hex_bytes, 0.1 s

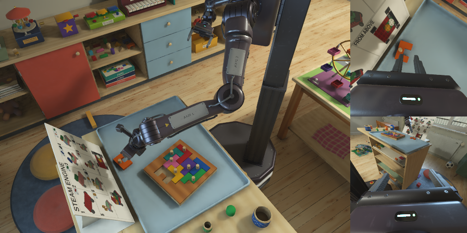R 94 908 1422, -39 30 -87, -92 -23 33, 110. L -245 948 671, -45 85 28, 53 0 85, 28. Base. Camera 1036, -4 74 67, 100 5 0

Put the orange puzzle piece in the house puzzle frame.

80080080080080080000085378E86A7E37FC81FBDC800800800
